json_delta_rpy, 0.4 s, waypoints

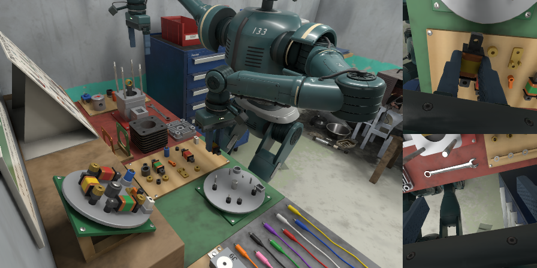R 356 -322 259, 0 0 -100, 0 -100 0, 110. L 377 168 88, 0 0 -100, 99 -14 0, 21. Base. Camera 805 614 525, -54 -64 -54, -78 62 5

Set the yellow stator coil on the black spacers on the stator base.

{"right": {"position": {"x": 0.0, "y": -0.1, "z": 0.2}}, "left": {"position": {"x": 45.1, "y": 83.1, "z": -1.0}, "rotation": {"roll": 0.0, "pitch": -0.3, "yaw": 5.6}, "grip": 0.00}, "base": {"forward": -0.2, "left": 0.2, "turn_left": 0.0}}
